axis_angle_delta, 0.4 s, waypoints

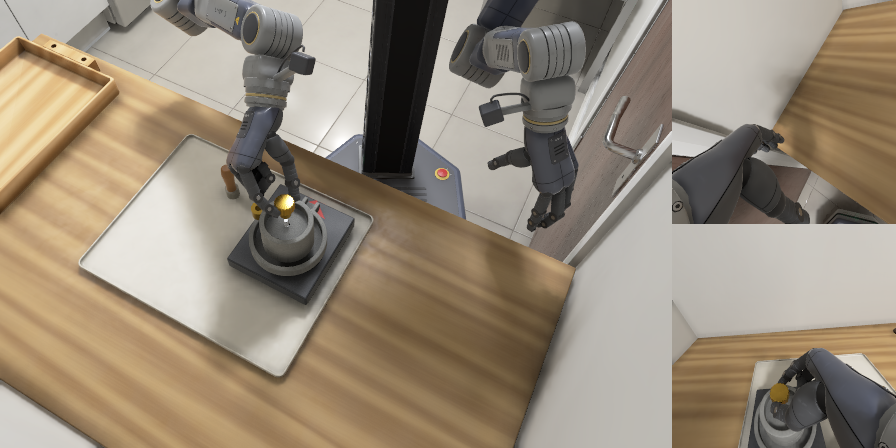R 535 -240 155, 47 44 -77, 68 -73 0, 12, tips 15 28 125, 18 66 126, 7 45 63, -10 42 56, -22 41 51. L 488 121 113, -16 -18 -97, -82 -52 23, 96, tips 15 11 123, 21 -104 125, 4 -104 126, -13 -105 122, -28 -103 103. Base. Camera 965 -160 834, -50 0 -87, -1 100 1

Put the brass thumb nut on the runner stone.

right position: 0.0 0.0 -0.8; rotation: 0.07 -0.03 1.00 0.8; gripper: 0.0; thumb: 0.5 2.7 -1.0; index: 0.2 -2.7 -1.0; middle: 0.0 0.0 0.0; ring: 0.0 0.0 0.0; little: 0.0 0.1 0.0
left position: 0.0 0.0 0.0; thumb: 0.0 -0.1 0.1; index: 0.0 0.0 0.0; middle: 0.0 0.0 0.0; ring: 0.0 0.0 0.0; little: 0.0 0.0 0.0
base: 0.0 0.0 0.0
